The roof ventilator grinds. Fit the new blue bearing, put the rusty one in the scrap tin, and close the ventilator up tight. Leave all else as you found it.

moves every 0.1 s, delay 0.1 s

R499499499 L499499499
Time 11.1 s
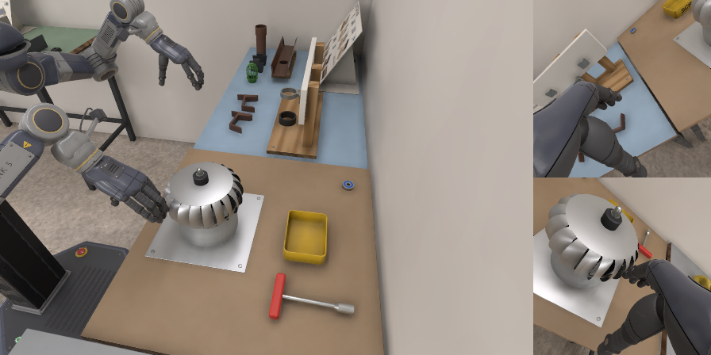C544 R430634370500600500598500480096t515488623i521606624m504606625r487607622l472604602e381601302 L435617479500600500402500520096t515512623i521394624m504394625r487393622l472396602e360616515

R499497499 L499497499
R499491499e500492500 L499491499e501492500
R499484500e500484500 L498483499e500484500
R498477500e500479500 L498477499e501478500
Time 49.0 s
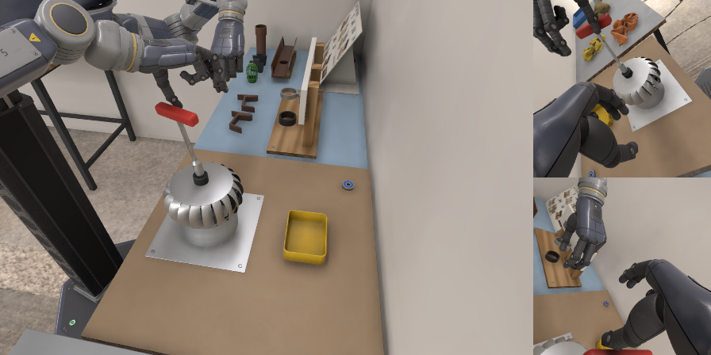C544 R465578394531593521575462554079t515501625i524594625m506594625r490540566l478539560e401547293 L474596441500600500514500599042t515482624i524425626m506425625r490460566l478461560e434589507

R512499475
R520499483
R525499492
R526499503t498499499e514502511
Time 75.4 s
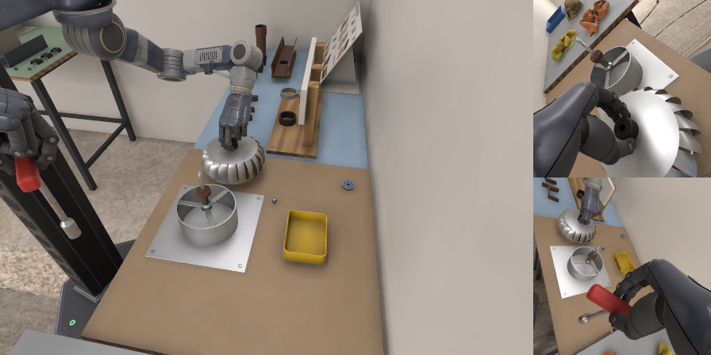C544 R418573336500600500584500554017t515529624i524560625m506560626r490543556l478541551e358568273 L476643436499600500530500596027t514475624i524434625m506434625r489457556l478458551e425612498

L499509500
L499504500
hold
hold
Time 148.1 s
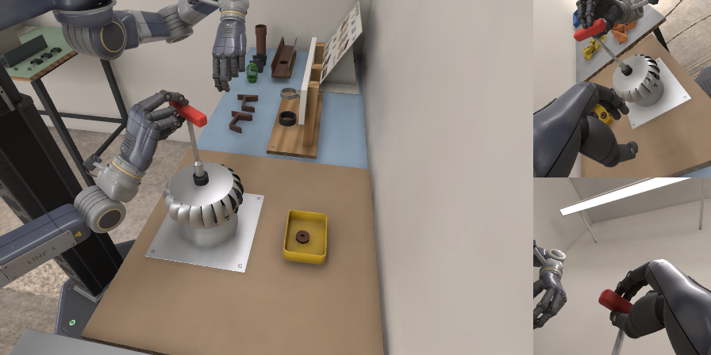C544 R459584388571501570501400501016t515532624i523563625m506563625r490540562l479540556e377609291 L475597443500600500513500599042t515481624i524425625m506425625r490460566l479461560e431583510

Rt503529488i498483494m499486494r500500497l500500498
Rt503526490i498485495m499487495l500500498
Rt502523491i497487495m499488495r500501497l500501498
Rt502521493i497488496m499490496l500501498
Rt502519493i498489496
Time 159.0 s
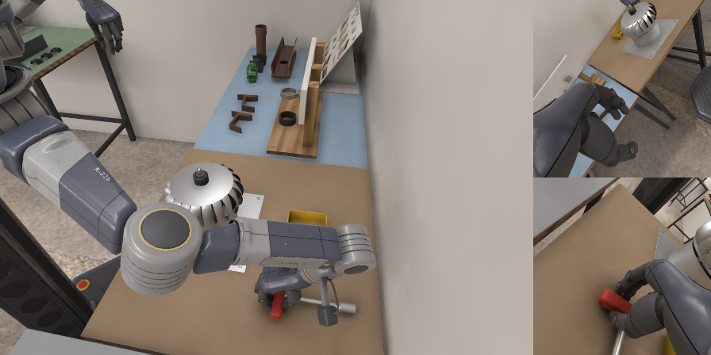C544 R506666330499600500402499520017t516531624i525562625m507562625r490542556l478542551e466588311 L381597500500600500419500559042t515481624i524425625m506425625r490460566l479461560e300583494

R499499500
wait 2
R499500500500499500500t502513496i499494498m499494498
Rt501500500i500499500m500499500
Rt500498500i500502500m500502500
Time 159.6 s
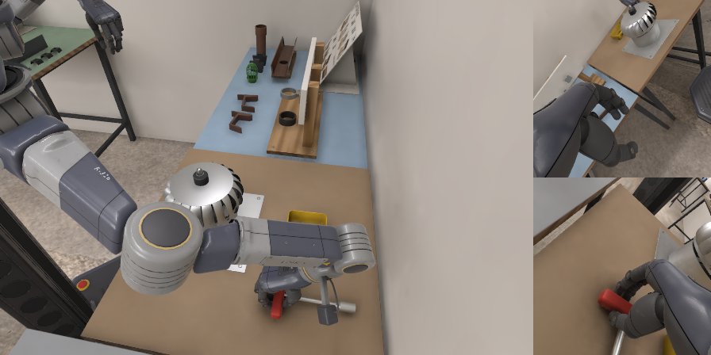C544 R506666330499600500402499519018t516530624i525563625m507563625r490542556l478542551e466588311 L381597500500600500419500559042t515481624i524425625m506425625r490460566l479461560e300583494

R499498499500501500500t500498500i500503500m500503500
R499493499t500497500i500504500m500504500
R499486499t499493500i500508500m500508500r500499502l500499501
R498475500t499485500i500515500m500515500r501497503l501497503
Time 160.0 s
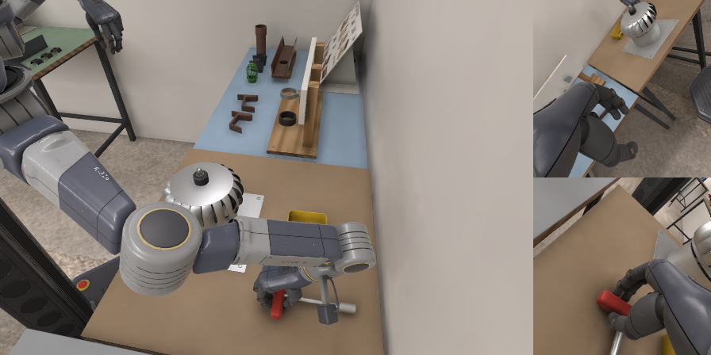C544 R506663330499600500402499520027t516526624i525567626m507567625r490542556l478542551e465587310 L381597500500600500419500559042t515481624i524425625m506425625r490460566l479461560e300583494

R496465501t499487500i499513500r500498506l501498505
R490457502r500499504e491480481
R483453503t500497500r500500503e490471478
R481457503500500500500r500500502l500501503e491465481
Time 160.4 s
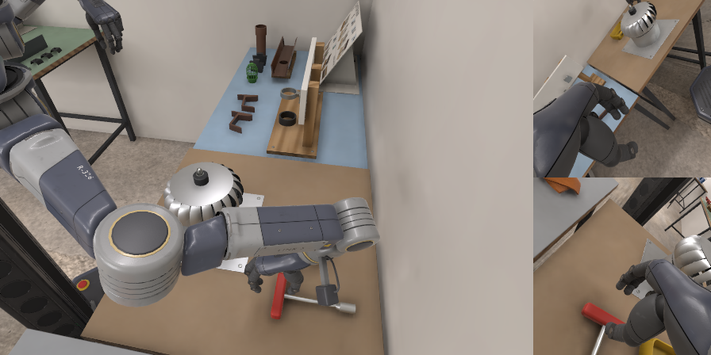C544 R502645331500600500402500520052t515513624i524580626m507580625r490540562l479539556e462577302 L381597500500600500419500559042t515481624i524425625m506425625r490460566l479461560e300583494

R482464502r500500502e492465486
R486475502r500500502e494475491
R491485501r500500502l500500501
R496493500r500500502
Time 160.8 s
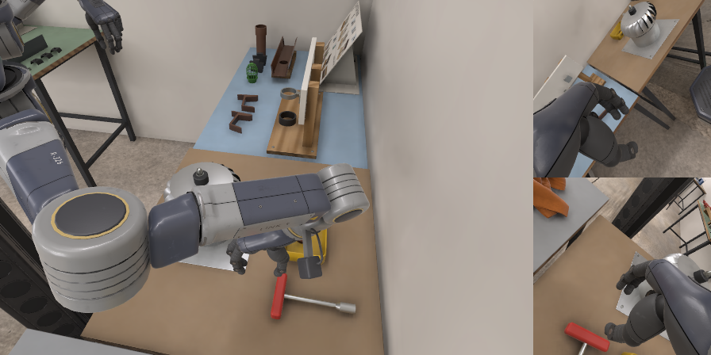C544 R496634332500600500402500520052t515513624i524580626m507580625r490540564l478540558e459566297 L380597500500600500419500559042t515481624i524425625m506425625r490460566l479461560e300584494

Rr500500502l500499501
hold
hold
Rl501500501
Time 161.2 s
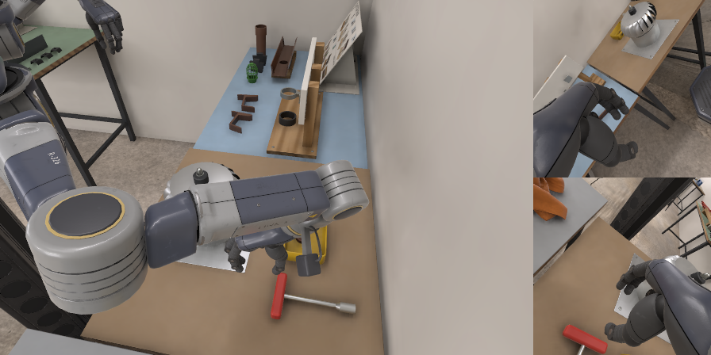C544 R496633332499600500402500520052t515513624i524580626m507580625r490540566l478539559e458566297 L381597500500600500419500559042t515481624i524425625m506425625r490460566l479461560e300583494

hold
hold
hold
hold
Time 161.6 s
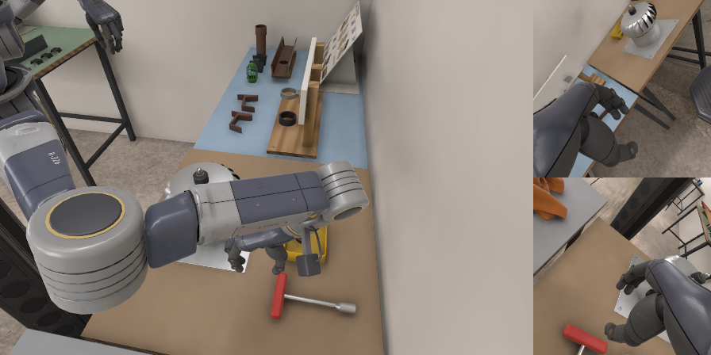C544 R496633332499600500402500520052t515513624i524580626m507580625r490540566l479539560e458566297 L381597500500600500419500559042t515481624i524425625m506425625r490460566l479461560e300583494

hold
hold
hold
hold
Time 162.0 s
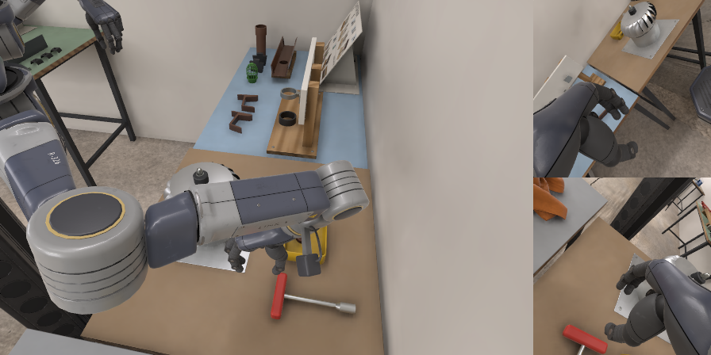C544 R496633332499600500402500520052t515513624i524580626m507580625r490540566l479539560e458566297 L381597500500600500419500559042t515481624i524425625m506425625r490460566l479461560e300583494

done
